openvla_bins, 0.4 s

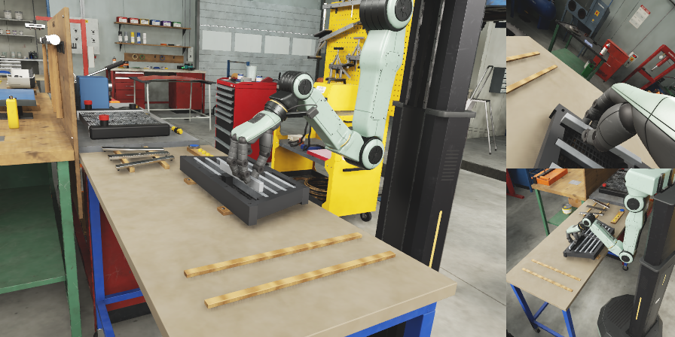R -10 16 998, -10 97 24, -87 3 -49, 7, tips 19 42 149, 31 67 150, 8 69 150, -13 52 67. Base. Camera 398, 5 -96 -28

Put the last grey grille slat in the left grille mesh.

128 137 132 128 128 128 0 128 128 128 128 128 128 128 128 128 128 128 128 128 128 128
